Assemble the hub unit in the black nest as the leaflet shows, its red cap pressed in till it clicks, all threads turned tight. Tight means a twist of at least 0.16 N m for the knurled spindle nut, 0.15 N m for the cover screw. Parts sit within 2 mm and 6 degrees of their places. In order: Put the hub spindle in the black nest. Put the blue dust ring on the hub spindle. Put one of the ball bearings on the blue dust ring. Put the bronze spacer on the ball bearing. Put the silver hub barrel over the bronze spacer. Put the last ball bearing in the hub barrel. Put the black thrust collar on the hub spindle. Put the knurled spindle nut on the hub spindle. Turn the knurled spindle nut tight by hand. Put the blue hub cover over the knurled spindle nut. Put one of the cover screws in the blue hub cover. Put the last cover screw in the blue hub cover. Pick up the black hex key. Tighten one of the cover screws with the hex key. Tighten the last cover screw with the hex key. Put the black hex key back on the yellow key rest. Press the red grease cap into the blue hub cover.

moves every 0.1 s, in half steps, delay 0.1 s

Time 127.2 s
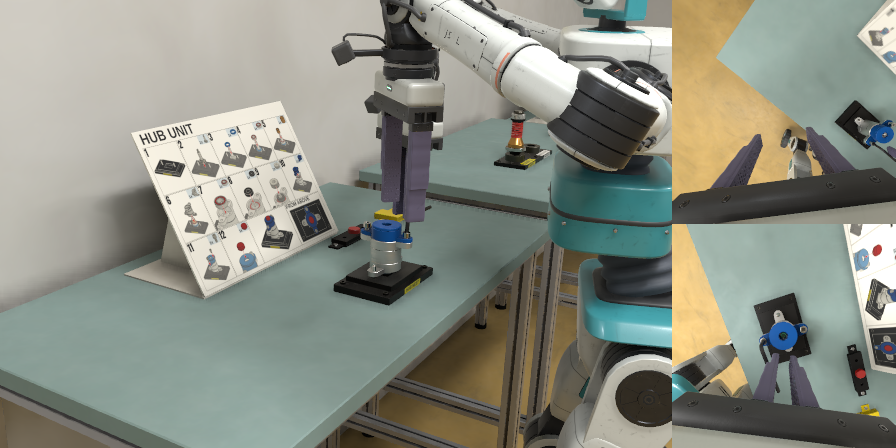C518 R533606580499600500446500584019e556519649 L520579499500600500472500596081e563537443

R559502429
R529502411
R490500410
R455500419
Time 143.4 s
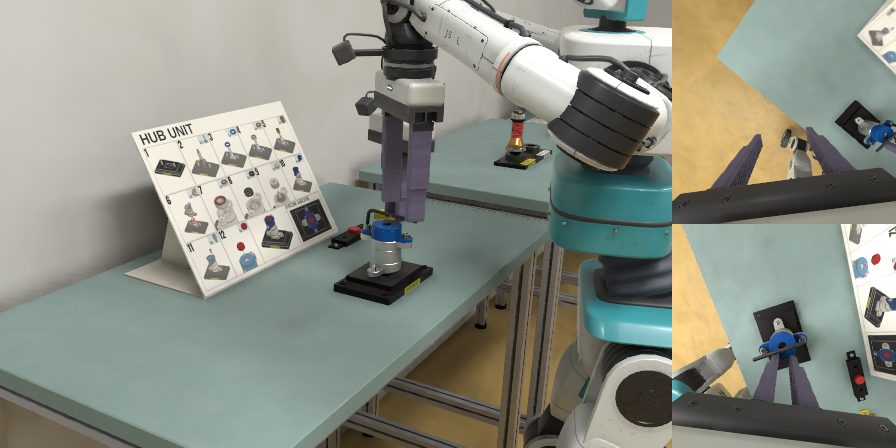C518 R523607573500600500447499584019e553523640 L520579499500600500472500596081e563537443

R426500447e487526425
R410502479
R410502520
R421500554
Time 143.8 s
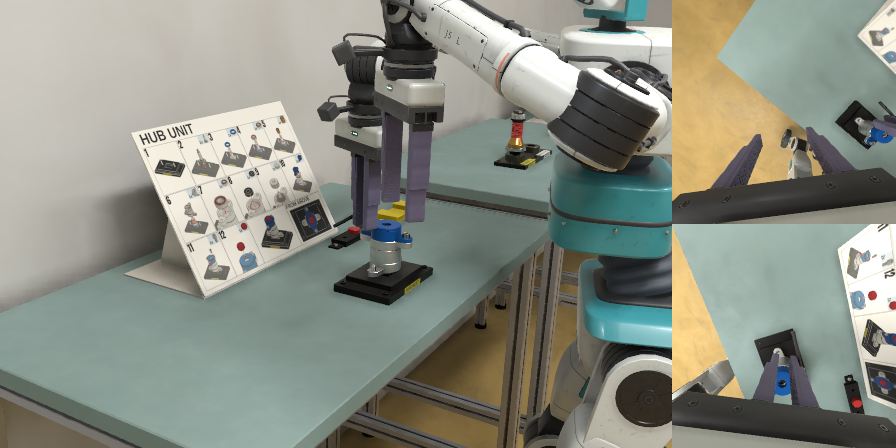C518 R506607568501600500446500584019e551529627 L520579499500600500472500596081e563537443

R449500584
R484500595
R526500589
R559500572
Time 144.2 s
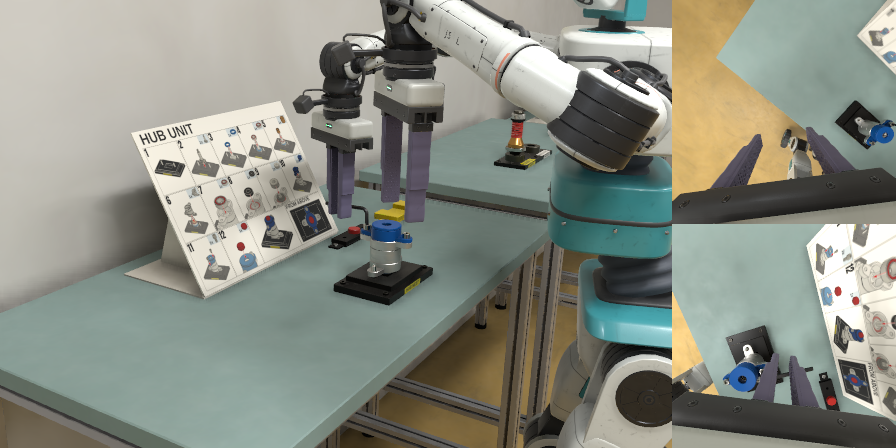C518 R502607587500600500446500584019e552529642 L520579499500600500472500596081e563537443

R581500539e525470575
R593500506e521470543
R585500467e509476504
R567500436
